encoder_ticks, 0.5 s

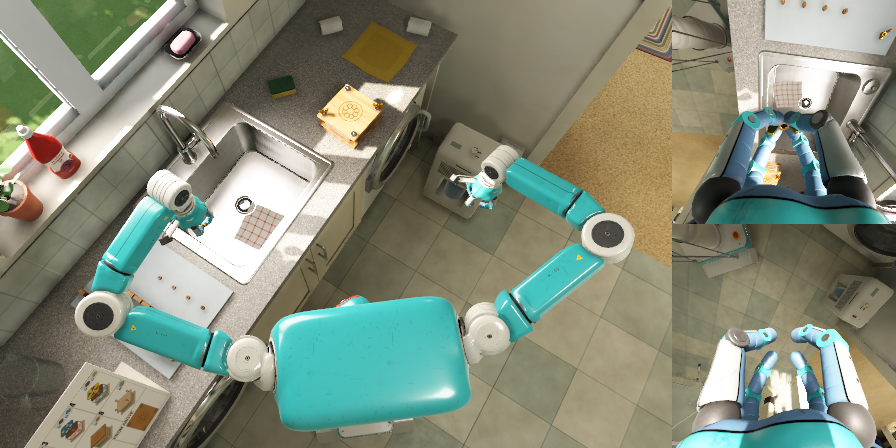R joints 115 85 -117 109 111 -73 96, 418 -384 230, 0 0 -100, 50 -86 0, 26, tips 0 -20 123, 20 0 123, 0 20 123, -20 0 123. L joints 95 89 -70 106 -68 102 142, 395 383 349, 1 0 -100, -20 98 0, 8, tips 0 9 122, 9 0 122, 0 -12 123, -12 0 124. Torso joints 555. Base. Camera -64 55 1438, 36 -2 -93, -12 -99 -3
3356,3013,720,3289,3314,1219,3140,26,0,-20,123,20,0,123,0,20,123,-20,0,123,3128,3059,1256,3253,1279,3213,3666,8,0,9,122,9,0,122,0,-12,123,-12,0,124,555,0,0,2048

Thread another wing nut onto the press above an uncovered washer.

3355,3012,720,3289,3314,1219,3140,27,0,-20,123,20,0,123,0,20,123,-20,0,123,3133,3054,1257,3250,1281,3218,3688,0,0,-2,115,-9,-2,111,-1,12,107,14,-2,107,555,0,0,2048
